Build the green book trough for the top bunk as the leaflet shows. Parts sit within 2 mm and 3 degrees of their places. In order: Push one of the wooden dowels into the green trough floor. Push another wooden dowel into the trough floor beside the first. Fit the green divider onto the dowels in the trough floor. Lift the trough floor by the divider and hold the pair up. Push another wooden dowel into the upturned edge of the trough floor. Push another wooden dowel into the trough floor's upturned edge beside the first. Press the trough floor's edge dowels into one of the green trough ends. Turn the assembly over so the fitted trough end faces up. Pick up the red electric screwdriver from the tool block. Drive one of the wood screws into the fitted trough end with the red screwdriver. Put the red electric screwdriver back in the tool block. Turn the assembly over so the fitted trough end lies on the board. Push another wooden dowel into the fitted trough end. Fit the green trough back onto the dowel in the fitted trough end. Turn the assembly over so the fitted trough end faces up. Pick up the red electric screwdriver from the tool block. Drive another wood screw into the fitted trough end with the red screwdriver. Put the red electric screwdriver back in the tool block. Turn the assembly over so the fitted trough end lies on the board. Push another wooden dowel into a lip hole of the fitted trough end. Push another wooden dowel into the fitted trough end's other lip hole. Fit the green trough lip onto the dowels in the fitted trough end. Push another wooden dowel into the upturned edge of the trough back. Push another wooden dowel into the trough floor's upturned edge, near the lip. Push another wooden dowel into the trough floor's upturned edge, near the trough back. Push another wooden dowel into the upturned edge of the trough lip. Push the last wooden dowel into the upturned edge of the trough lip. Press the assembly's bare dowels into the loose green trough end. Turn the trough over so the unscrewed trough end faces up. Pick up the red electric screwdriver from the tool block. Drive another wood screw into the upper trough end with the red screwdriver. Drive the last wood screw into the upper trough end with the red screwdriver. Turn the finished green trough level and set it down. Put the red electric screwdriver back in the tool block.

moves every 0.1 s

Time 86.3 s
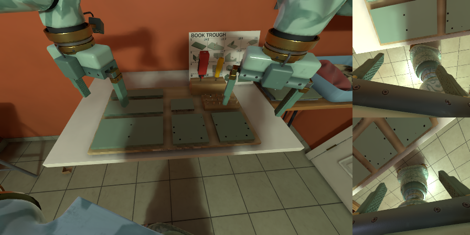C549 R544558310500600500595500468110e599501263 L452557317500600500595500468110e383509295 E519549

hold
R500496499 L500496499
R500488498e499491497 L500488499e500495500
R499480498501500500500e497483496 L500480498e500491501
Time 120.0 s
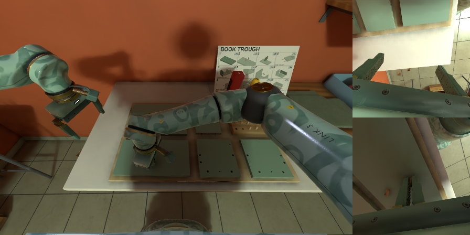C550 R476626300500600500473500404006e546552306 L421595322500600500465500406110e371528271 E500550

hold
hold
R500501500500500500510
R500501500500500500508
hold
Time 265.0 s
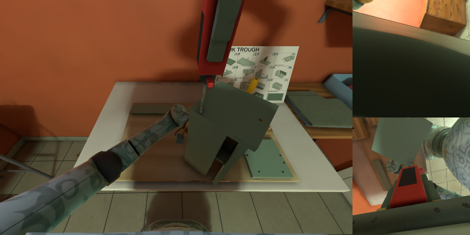C550 R511522304498600501499501400042e580486286 L541597298575501434499600500015e448593284 E500550

R503485499500499500500
R519479494
R537482489
R548489487
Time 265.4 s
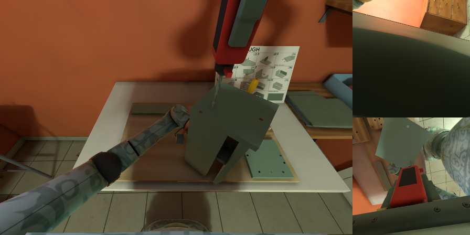C550 R519516301498600501500501400042e586484281 L541597298576501435499600500015e448594283 E500550

R551493488
R552498490
R553502493
R552508497
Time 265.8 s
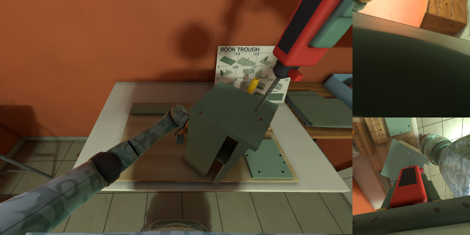C550 R541515297497600501500501400042e604488270 L541597298576501435499600500015e447594283 E500550

R550514503
R544523511
R537530518
R527534526
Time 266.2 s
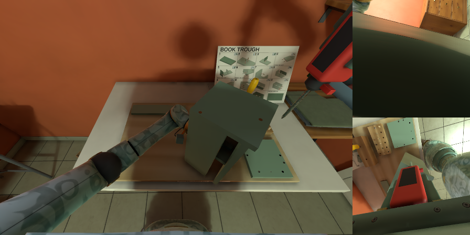C550 R560525301498600501500501400042e617497263 L541597298576501435499600500015e447594283 E500550

R519535532
R512536536500501500500
R507535539
R503533542
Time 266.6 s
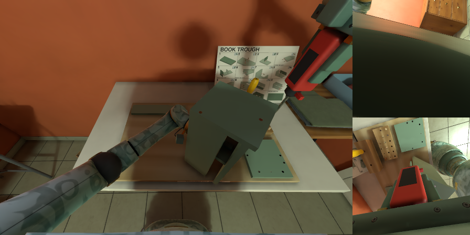C550 R566541315498600500499500400042e619505268 L541597298576501435499600500015e447594283 E500550

R500530545
R499528546500501500500
R498527547
R497525548
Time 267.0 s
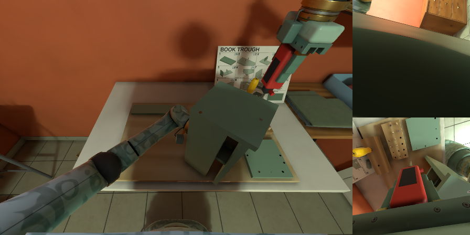C550 R566553334498600499498499400042e613509279 L541597298576501435499600500015e447594283 E500550

R497524549
R496522549
R496522549
R496521550
